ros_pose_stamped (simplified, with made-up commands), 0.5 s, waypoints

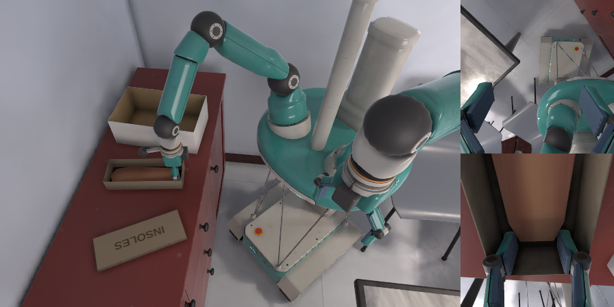R 496 -225 22, -1 1 -100, -61 -80 0, 48. L 428 291 403, 0 0 -100, 0 -100 0, 96. Camera 744 375 910, -39 -49 -78, -78 62 0
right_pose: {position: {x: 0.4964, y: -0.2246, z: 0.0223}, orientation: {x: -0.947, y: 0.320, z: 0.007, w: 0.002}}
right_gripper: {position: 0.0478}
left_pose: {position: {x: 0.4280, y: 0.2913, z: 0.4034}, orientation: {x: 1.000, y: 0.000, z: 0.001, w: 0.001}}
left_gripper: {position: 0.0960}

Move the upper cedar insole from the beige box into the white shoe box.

right_pose: {position: {x: 0.5066, y: -0.2314, z: 0.0211}, orientation: {x: -0.943, y: 0.332, z: 0.006, w: 0.002}}
right_gripper: {position: 0.0626}
left_pose: {position: {x: 0.4284, y: 0.2910, z: 0.4034}, orientation: {x: 1.000, y: 0.000, z: 0.001, w: 0.001}}
